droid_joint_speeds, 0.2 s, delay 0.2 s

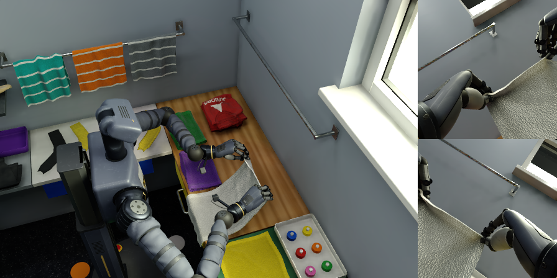R joints 63 63 -82 122 -34 -42 106, 595 -164 1019, 80 29 -53, 49 18 85, 0, tips 15 36 125, 21 49 125, 9 51 126, -13 47 122, -28 49 109. L joints 54 37 -75 122 -30 -64 84, 581 39 1011, 82 -22 -53, -51 14 -85, 0, tips 16 -42 125, 22 -53 126, 3 -49 126, -12 -47 122, -28 -49 109. Torso joints 650. Base. Camera 119 -1082 2397, 18 67 -73, 97 -26 -1

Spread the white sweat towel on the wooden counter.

[0.03, -0.06, -0.02, -0.10, 0.12, 0.06, -0.05, 1.00, 0.000, 0.000, 0.000, 0.000, 0.000, 0.000, 0.000, 0.000, 0.000, 0.000, 0.000, 0.000, 0.000, 0.000, 0.000, 0.03, -0.04, 0.01, -0.09, 0.12, 0.00, -0.04, 1.00, 0.000, 0.000, 0.000, 0.000, 0.000, 0.000, 0.000, 0.000, 0.000, 0.000, 0.000, 0.000, 0.000, 0.000, 0.000, 0.000, 0.000, 0.000, 0.00]
